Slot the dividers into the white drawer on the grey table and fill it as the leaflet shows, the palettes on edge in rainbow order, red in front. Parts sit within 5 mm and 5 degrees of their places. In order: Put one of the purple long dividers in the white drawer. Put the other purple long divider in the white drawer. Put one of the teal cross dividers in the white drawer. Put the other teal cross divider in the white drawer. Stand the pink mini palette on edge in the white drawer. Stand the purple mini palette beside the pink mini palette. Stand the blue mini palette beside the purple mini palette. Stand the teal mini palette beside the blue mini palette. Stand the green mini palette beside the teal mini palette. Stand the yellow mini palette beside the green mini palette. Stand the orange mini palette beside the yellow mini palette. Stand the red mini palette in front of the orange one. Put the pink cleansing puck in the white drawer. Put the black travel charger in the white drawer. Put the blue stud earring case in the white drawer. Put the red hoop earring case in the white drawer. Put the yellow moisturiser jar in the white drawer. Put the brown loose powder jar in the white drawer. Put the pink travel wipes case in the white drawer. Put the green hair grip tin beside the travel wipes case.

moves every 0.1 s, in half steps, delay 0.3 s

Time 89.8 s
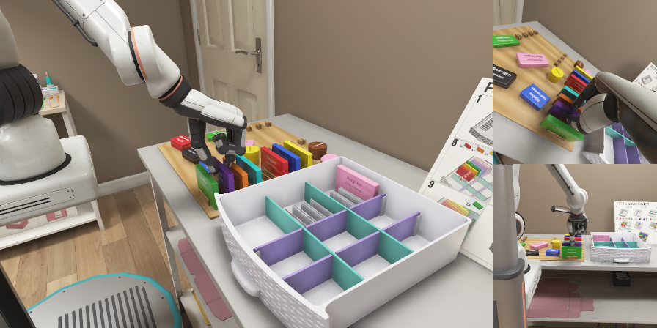C527 R483578409501600501588498548000t521552676i523582678m509563598r486557588l470557579e383447412

R541418490500500498500i502489496m500500496r500501496l500501497
R569440484501500494500
R588470479504500493500m500501496r499501497l500501497
R595490477504500493500
R599500476502500490500m500501498r499502499
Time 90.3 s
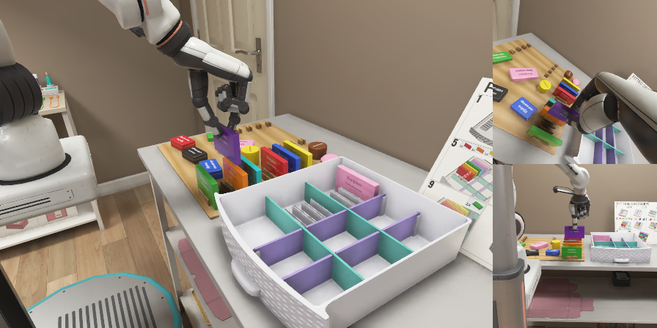C527 R490555407504600501588496548000t521551676i523581678m509563593r486558582l469559574e372446416

R601502478502500488500
R598504479502502488500
R601504478500502488500
R599502477501500486500
R599504477503500486500
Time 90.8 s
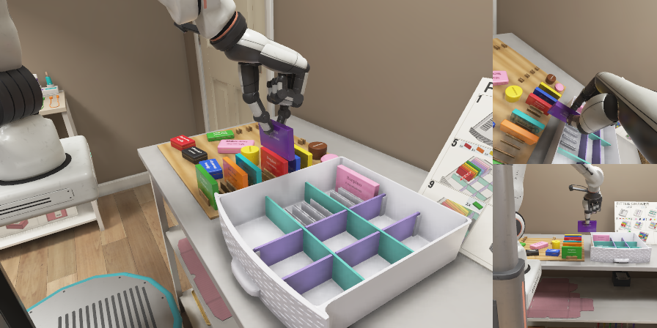C527 R516553401510599504587489548000t521551676i523581678m509564589r485560580l469559572e392449409

R595514477503502486500
R584528481500502488500
R556550487500502490500
R526566495
R506554499
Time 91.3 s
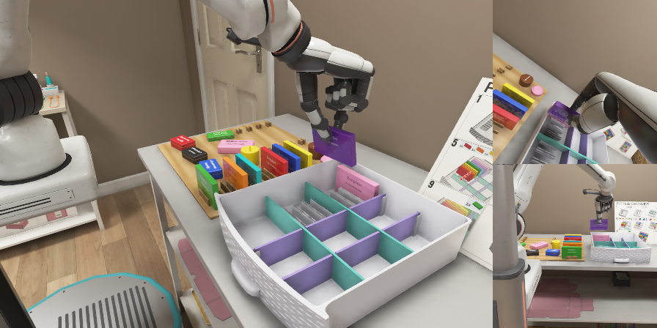C527 R544557395518598506586481547000t521551676i523581678m509564589r485560580l469559572e413459402

R498532500
R496512499
hold
hold
hold
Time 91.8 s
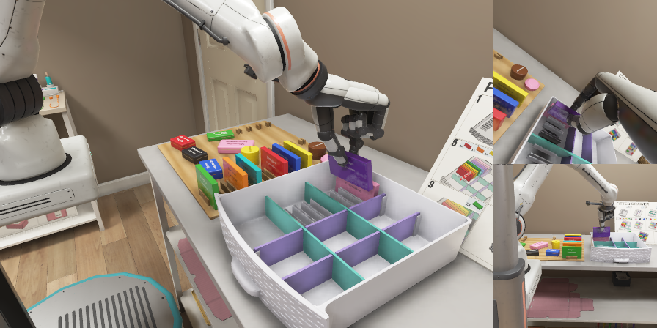C527 R549570394521598506586479547000t521551676i523581678m509564589r485560580l469559572e422466399

hold
hold
Rt502512496i501490497r500501499
hold
hold
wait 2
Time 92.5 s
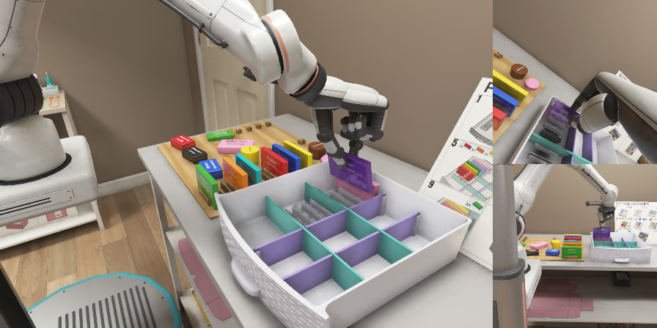C527 R549570394522597505586478547000t521552676i523582678m509564589r486561579l469559572e422466399

R496496501
hold
R498496502
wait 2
R496510501500496498500
R496524501499494496500
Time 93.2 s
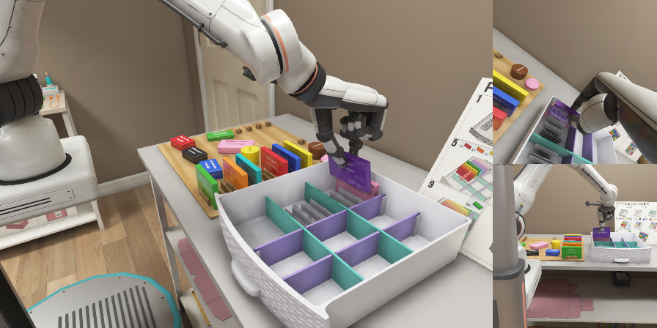C527 R549570394522597505586478547000t521552676i522582678m509564589r486561579l469559572e422465399

R496528499
R498524502
R498518502
R498510502
R496504499
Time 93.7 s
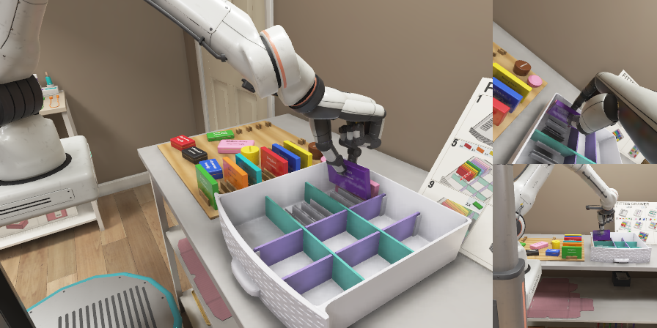C527 R549575394523597505584477549000t521552676i522582678m509564589r486561579l469559572e424467398

R496502499
R492502498
R489502496
R495502497502500502500
R502504498501500506500
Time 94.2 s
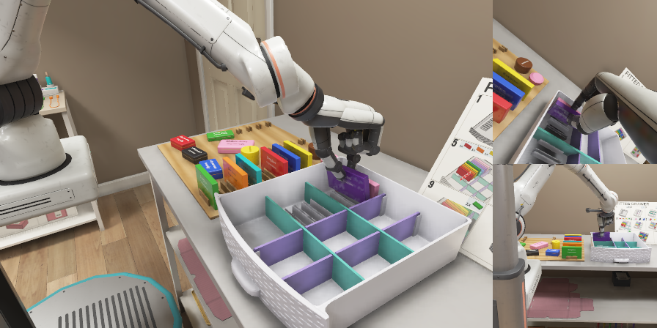C527 R549578394523597506584477549000t522552676i522582678m509564589r486561579l469559572e425468398

R506506501501500506500
R506506501503500507500
R504506501503500507500
R504506501501500504500
R502502502
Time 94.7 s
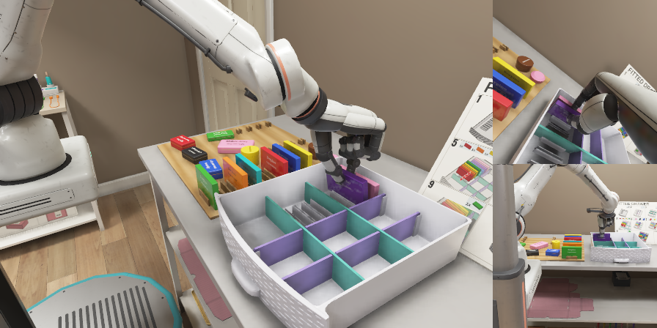C527 R549580394520598506585480549000t522552676i522582678m509564589r486561579l469559572e427469397

hold
Rt502510497i502488496
R498498500500500500500
hold
hold
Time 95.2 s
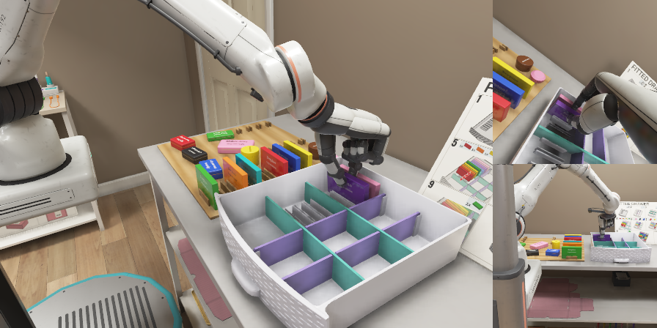C527 R550581394516598508586482549000t522552676i522582678m509564589r486561579l469559572e429472397

R496496501t501508497i501491497
R494496499t500503499i500497499
R494496499t500499500i500501500
R496494499t500499500i500502500
R498488502t500498500i500502500
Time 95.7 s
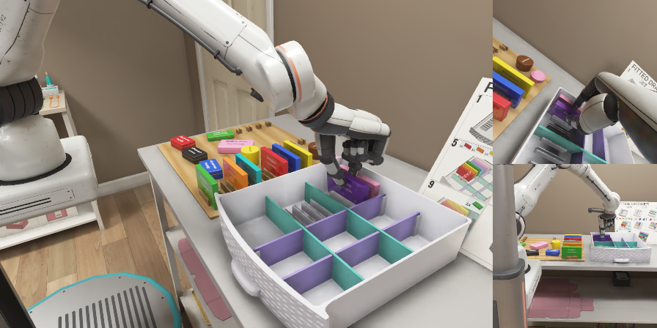C527 R550581394516598508586482549000t522551676i523582678m509564589r486561579l469559572e429472397

R498482502t500498500i499502500
R498476502t500497500i499503500
R496468501
R490452510500500502500t500498500m500501504r500499502l500499502
R478444526499500504500i500501500m500498509r500497509l501497508
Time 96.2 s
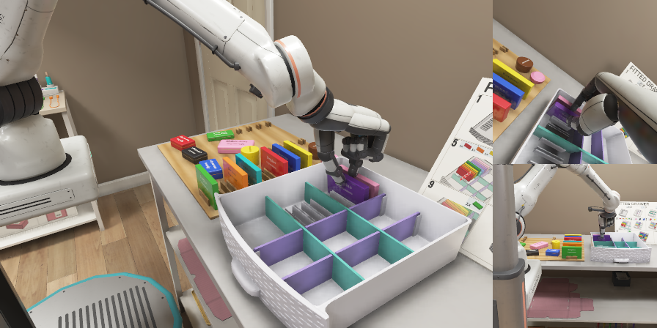C527 R549579394516598508586482549005t521549676i522585678m509564589r486561579l469559572e428471397

R462460554497500505500t500499500m500495509r500498507l501498506
R446488573494500509500m499498508r500499504l502497505
R440502584494500509500m499502505r500498505l501498504
R440504584496500509500m499502505l501498504
R440506584496500511500r500499504
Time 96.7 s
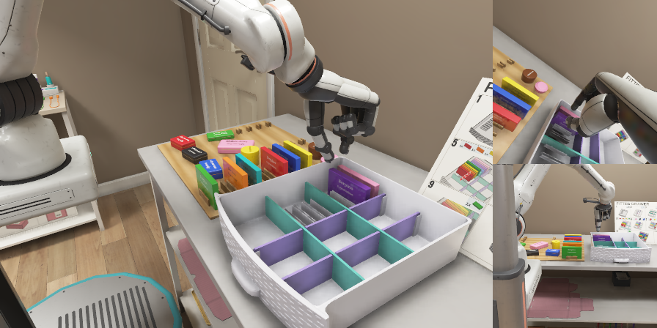C527 R544569402513599506586486549007t521546676i522588678m510561598r486558587l469557578e421464401

R442506582496500511500r500500503l500501502
R446508575498500510500m500500502r500501502
R455512560498500508500r500501502l500501502
R472518537499500506500
R491520512
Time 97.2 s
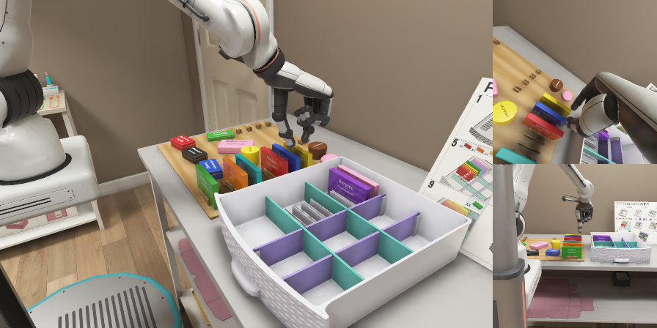C527 R527571424504600502587495548008t521546676i522588678m509562604r486556593l470555583e410456411

R498514500
hold
hold
R498498500
hold
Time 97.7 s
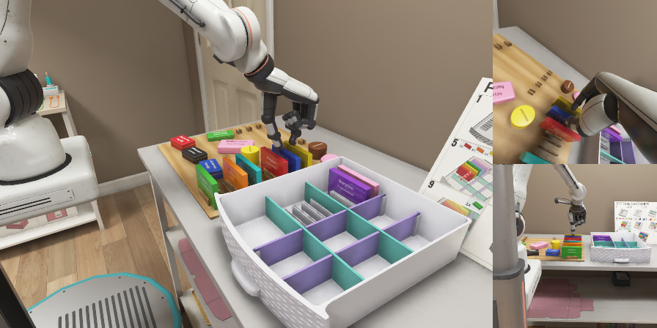C527 R523575431501600501588499548008t521546676i522588678m509562605r486557594l470555585e409455414

hold
Rm499500500
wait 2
R498504500i501499500
R498512498500500498500t500504499i501495499m500500498r500500498l500500498
R498520498t500500501i501499500m499500500r500500499l501500500
R498522498t501504499i501496499m500500499r500500498l501500499
R498520498500502500500t500499501i500501501m500500501r500500501l500500501
R498514500t500503499i500498499r500500501l500501500
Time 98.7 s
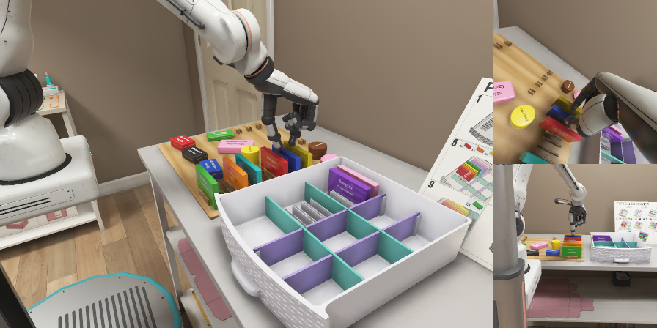C527 R523577431501600501588498548006t521546676i523586678m508562605r486557594l470555584e409455414

Rt500506498i500494498m500500496r500500497l500501497
Rt500499500i499502500m500500501r500500501l501500500
R498498500t500497501r500500501l500499501
Ri498505501m500500502
Ri498503501m501500500l500500501
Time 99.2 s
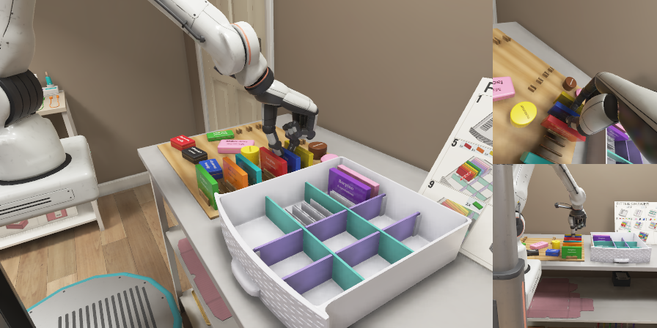C527 R523582431501600501588498547001t522550676i524582677m508562604r486557593l470556583e412457414

Ri499501501
hold
hold
R498500500
hold
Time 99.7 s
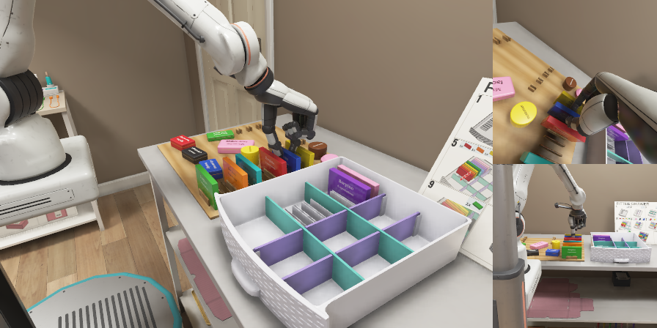C527 R523582431502600501588498548006t521547677i522586678m509562605r486557594l470555585e412457414

Ri500500499
hold
Rt500504500i501495500
Rt500505500i500497501
Rt500505500i500496500
Rt500501499
Rt500505498i501493498m500500498r500500499l500500499
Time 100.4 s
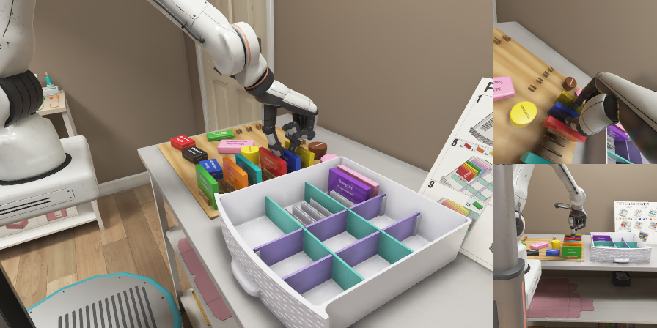C527 R523582431502600501588498547005t521548677i522585678m509562605r486557594l470555585e412457414

Rt501510497i502489497m500499495r500500496l501500496
R498494500t501512497i502488496l501501496
R498482500m500500495r500500496l501501496
R498462498t501513496i502488496m500500495r500500496l501501496
R498436498r500500496
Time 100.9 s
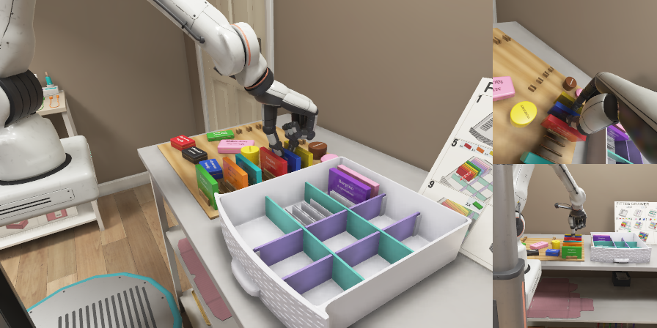C527 R523582431501600501588498548000t521550676i523581678m509562603r486557592l470555583e412457414

R502416492500500498500m500500496r500501496l500501497
R512418472501500496500m500500496r500501496l500501497
R523430448501500494500
R536456426504500491500m500500496r499501496l500501497
R547474410505500487500
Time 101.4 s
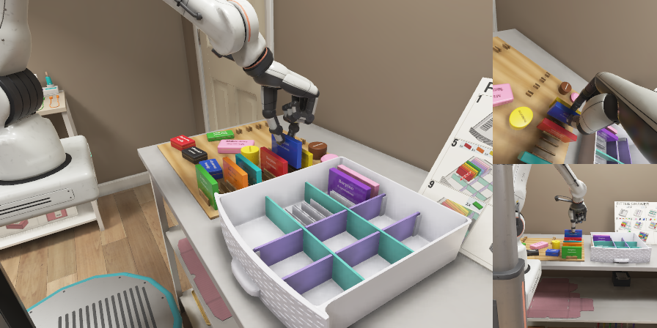C527 R523569430503600501588497547000t521551676i523581678m509562596r486557586l470557577e405453414

R550484404503500486500m500501497r499502498l500501498
R550486406503500486500
R548492406503500484500m500502498r500502499l500501499
R542508417503500486500
R527542446502500490500
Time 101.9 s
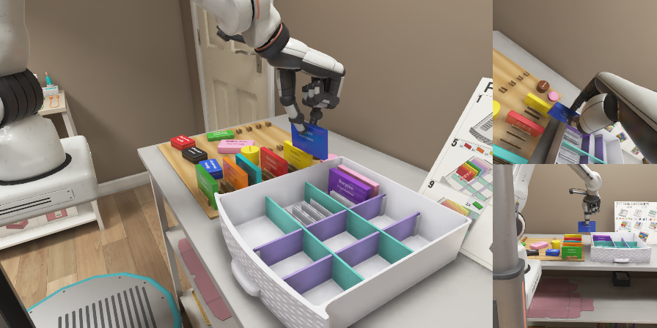C527 R534558410512599504587488548000t521551676i523581678m509563591r486559581l469559573e408455408

R513564476
R503556495
R498530502498502498500
R495512503
hold
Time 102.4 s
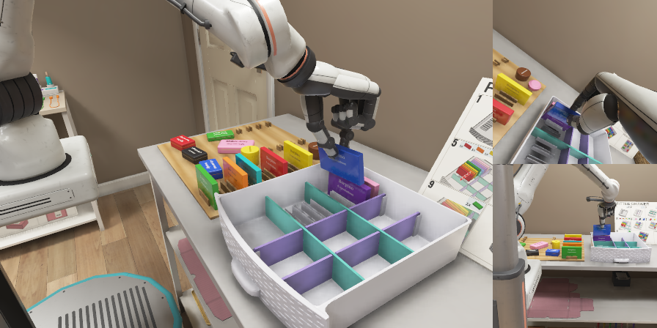C527 R544565391521598507585479548000t521551676i523581678m509565589r486560580l469560572e418463399

R498496502
hold
hold
hold
hold
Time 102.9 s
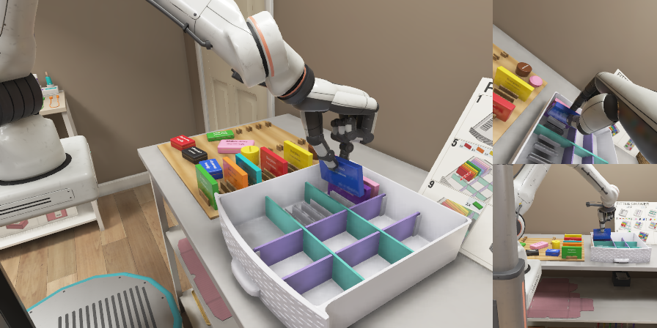C527 R544570391522597506585478547000t521551676i523581678m509565589r486561580l469560572e419464398

R498508502500502500500
R498520502500502502500
R498526502498502502500
R498522502
R498516502
R498510500
R498504500
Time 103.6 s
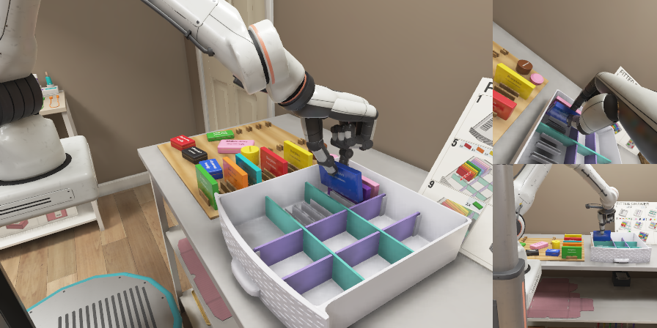C527 R544574392521598505586479546000t521551676i523581678m509565589r486561580l469560572e421465398

R496502499
R492502498
R489502496
R495502497502500502500
R500504500503500505500
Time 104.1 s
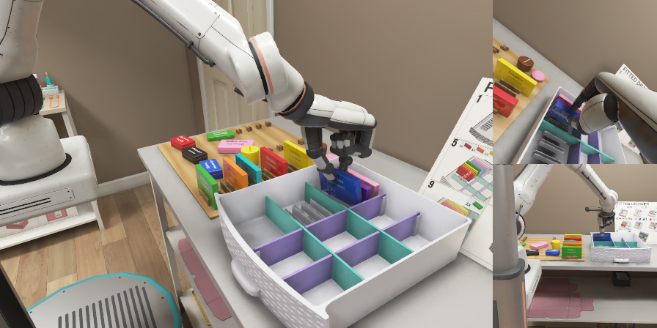C527 R544577391521598505586479546000t521551676i523581678m509565589r486561580l469560572e422466398

R504506501503500507500
R506508501501500506500
R506508501501500506500t502512497
R506506501501500506500
R502504500
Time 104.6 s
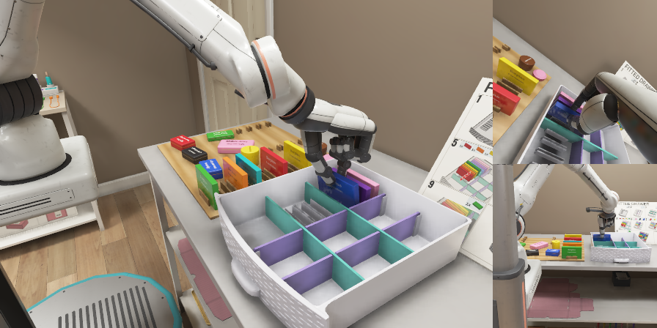C527 R544579391518598506587481546000t521551676i523581678m509565589r486561580l469560572e423467397

hold
hold
hold
hold
hold
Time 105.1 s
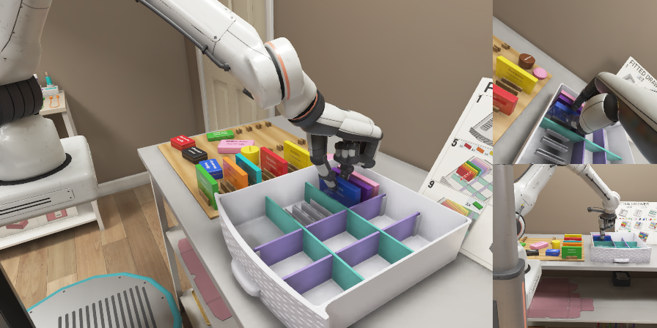C527 R545581391513599507588485546000t522551677i523581678m509565589r486561580l469560572e426469397

R500494502
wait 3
R496498501t501506498i501494498
R494498499t500499500i500499500
R494496499i500501500
R496492499t500499500i500502500
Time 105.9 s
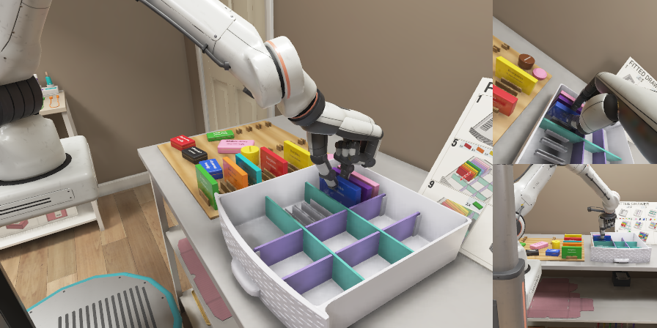C527 R545581391513599507588485546000t522551677i523581678m509565589r486561580l469560572e426469397

R498488502t500499500i500502500
R498482500t500498500i499503500
R498478500t500496500i499505500m500497505r500499502l501497503
R494474501t500497500m500499505r500497509l500498504
R479466512500500502500i499502500m500500508l501497508
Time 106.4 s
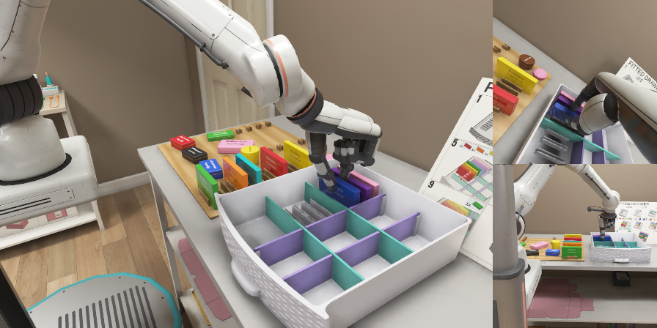C527 R545580391514599507588485546004t521549677i523583678m509565589r486561580l469560572e425468397

R463460521m500500505r500499504l500499505
R442468535499500504500m500497507r500500503
R423484545498498508500m499498506r500500503l501500502
R414494552496498507500m499500507l501500502
R412494551496498507500m500500503r500500503l501500502
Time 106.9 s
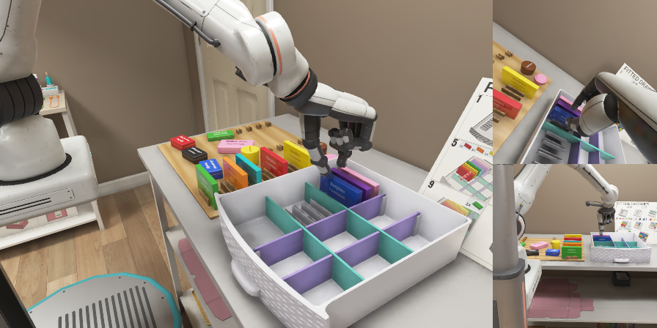C527 R541572393513599506588485546009t521545677i522588679m509563597r486558588l469556580e420463399

R414494550496498507500m500501502r500500503l500500503
R414494550498498510500m500501501
R414496550498498510500
R419498549498498508500l501499501
R435514540498498508500
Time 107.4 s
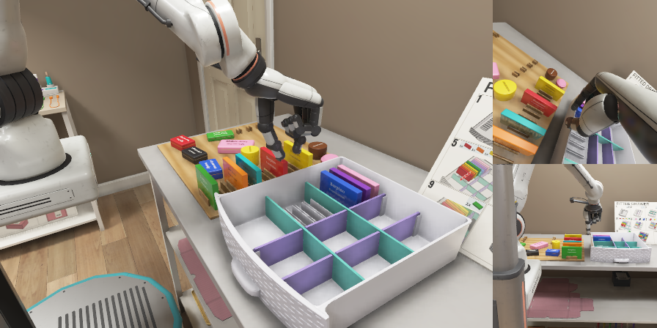C527 R519569406508600503588491546008t521545677i522588678m509561604r486557593l469556583e402453407

R454530527499498506500
R477534514
R491528504
R500514500500500502500
hold
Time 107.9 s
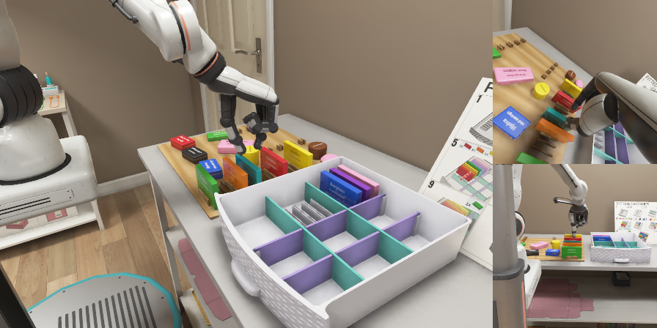C527 R499572417503600501588497547008t521545677i522588678m509562605r486557594l470555585e389448412

hold
hold
hold
hold
hold
hold
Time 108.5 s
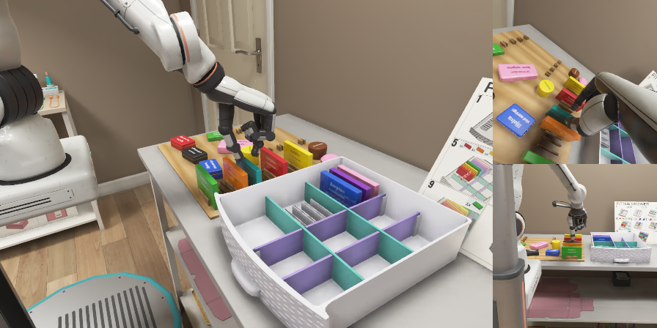C527 R498576418502600501588498548008t521545677i522588678m509562605r486557594l470555585e391449412

hold
R498500500
hold
R500500500
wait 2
R500504500t500501500i500498500
R500512502t500505499i501495499m500500499r500500499l500500499
R500520502t500502500i500498500m499500500r500499500l500501500
R500522502
R500520500m500500501
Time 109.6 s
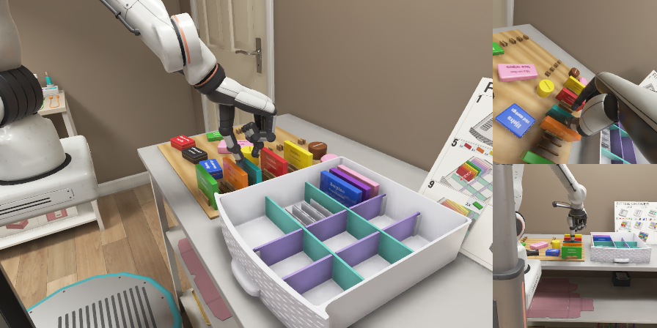C527 R499577418502600501588498547007t521546677i522586678m509562605r486557594l470555585e391449412

R498516500i500501500
Rr500501500l500499500
hold
R500498500500500500500
hold
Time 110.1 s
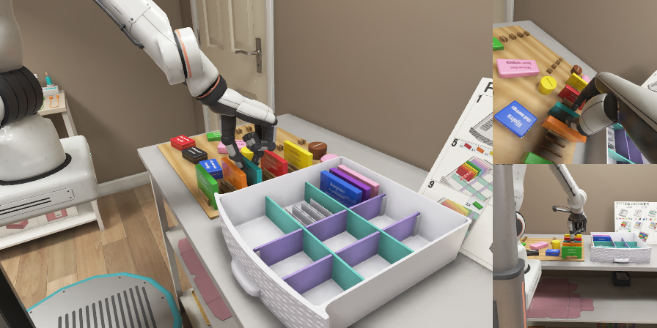C527 R499582418501600501588498548005t521547677i522585678m509562606r486557594l470556585e395450411

hold
Rt500503500i500496500
Rt500506500i500494500
Ri501494500
Rt500501499i500498499
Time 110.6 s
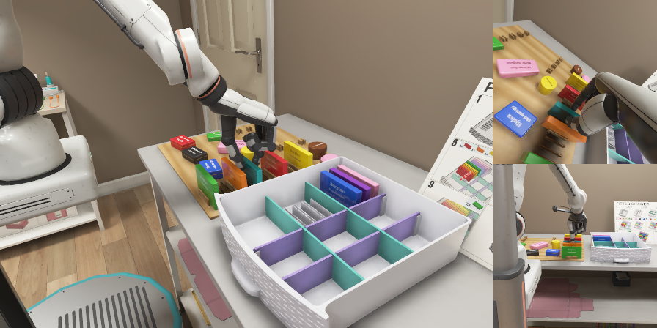C527 R499582418501600501588498548005t521547677i522585678m509562606r486557594l469555585e395450411

Rt500505498i501493498m500500498r500500498l501501499
Rt501510496i502489496m500499495r500500496l501501496
R498496500t501513496i502487496r500500496
R498486500i502488496m500500495r500500496l501501496
R498472500t501513496m500500495r500500496l501501496
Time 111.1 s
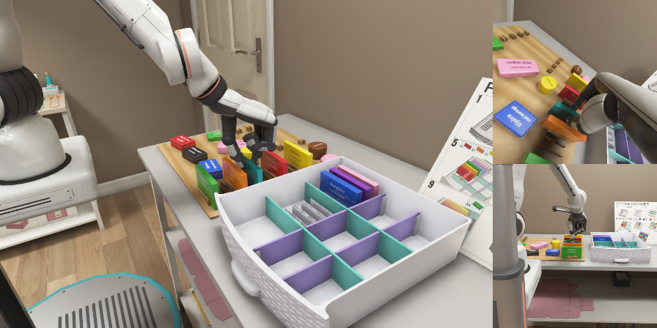C527 R499582418501600501588498548000t521550677i523581678m509562605r486557593l470556584e395450411

R498446500r500500496
R501424496m500500496r499501496l500501497
R515414487500500498500m500500496r499501496l500501497
R534418474501500496500
R556442456502500492500m500500496r500501496l500501497
